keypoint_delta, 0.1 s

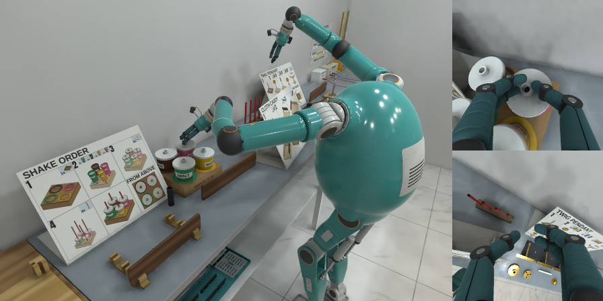R 245 329 1618, -29 91 31, 12 -29 95, 22, tips 0 -21 146, 12 19 146, -12 19 146. L -177 582 1175, -72 69 7, 31 22 92, 12, tips 0 14 144, 12 -9 144, -12 -20 146. Base. Camera 722, 0 48 88, 100 0 0

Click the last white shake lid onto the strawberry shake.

R500500500501498504500501495i500499500m500499500 L500499500503501508498498493t500504500i500494500m500495500 B500500500
